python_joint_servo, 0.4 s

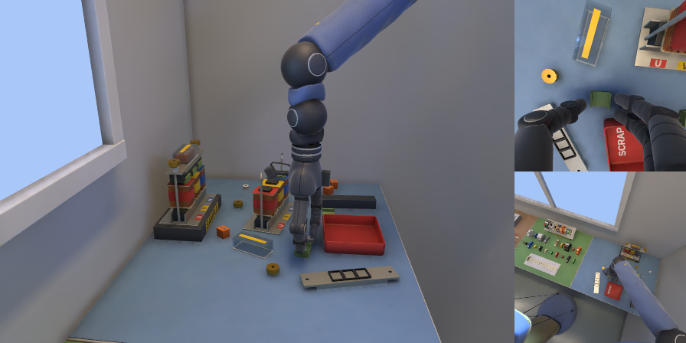R joints 90 61 -123 106 -58 -9 -133, 635 -471 893, 0 0 -100, -10 -100 0, 47, tips 0 -35 177, 15 34 178, -15 35 178. Torso joints 896. Base. Camera 562 317 1322, 20 -92 -34, -98 -21 -1
arm.servo_j([1.577, 1.069, -2.149, 1.842, -1.014, -0.150, -2.315])
arm.gripper.move(0.047)
arm.move_thumb(0.000, -0.035, 0.177)
arm.move_index(0.015, 0.034, 0.178)
arm.move_middle(-0.015, 0.035, 0.178)
torso.move(0.896)
base.move(0.000, 0.000, 0.000)

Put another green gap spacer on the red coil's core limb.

arm.servo_j([1.573, 1.067, -2.149, 1.836, -1.011, -0.149, -2.318])
arm.gripper.move(0.046)
arm.move_middle(-0.015, 0.034, 0.179)
